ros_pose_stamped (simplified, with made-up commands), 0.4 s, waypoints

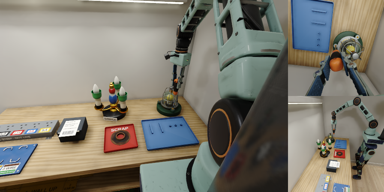R 603 -112 238, 0 -1 -100, 91 41 0, 31. Base. Camera -87 187 580, 85 -13 -51, -14 -99 2
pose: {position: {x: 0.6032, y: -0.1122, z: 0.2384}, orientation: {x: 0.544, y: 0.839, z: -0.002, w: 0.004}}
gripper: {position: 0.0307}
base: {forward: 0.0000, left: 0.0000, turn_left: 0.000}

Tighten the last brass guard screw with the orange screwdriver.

pose: {position: {x: 0.6033, y: -0.1121, z: 0.2279}, orientation: {x: 0.596, y: 0.803, z: -0.002, w: 0.004}}
gripper: {position: 0.0003}
